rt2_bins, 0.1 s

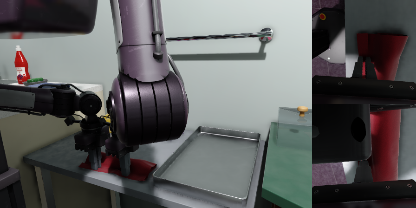R 266 -52 734, 1 0 -100, 100 -3 0, 0. L 262 60 734, 0 0 -100, 100 -3 0, 6. Base. Camera -257 -432 1104, 86 44 -25, 44 -90 -4

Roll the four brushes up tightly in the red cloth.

0 128 129 128 128 130 128 251 128 128 128 128 128 128 248 128 128 128
